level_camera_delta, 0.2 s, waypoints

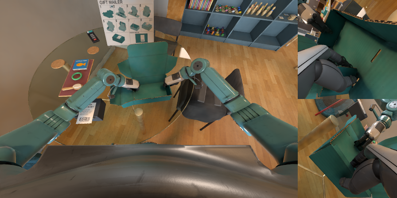R 120 517 372, -7 96 27, -99 -3 -15, 0, tips 14 37 122, 16 58 123, 7 46 62. L -96 544 368, -4 95 32, -99 1 -13, 0, tips 18 -40 123, 25 -53 125, 3 -49 124. Base. Head 0 62. Camera 564, 0 88 47, 100 0 0

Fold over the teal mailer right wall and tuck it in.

R498499499498500500500t500501499i500500499m500499502 L497510501499500501500t500476489i494516492m501507496 B500500500
